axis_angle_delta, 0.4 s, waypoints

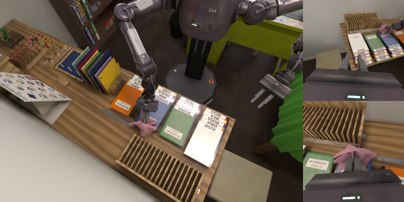R 698 -111 92, 67 9 -73, 13 -99 0, 4. L 473 357 236, 70 -35 -62, -44 -90 1, 24. Base. Camera 929 99 950, -37 -23 -90, -40 92 -8

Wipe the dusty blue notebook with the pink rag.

right position: 0.0 0.0 -0.8; rotation: 0.16 -0.02 0.99 0.1; gripper: 0.0
left rotation: 0.61 -0.76 -0.21 0.1
base: 0.0 0.0 0.0
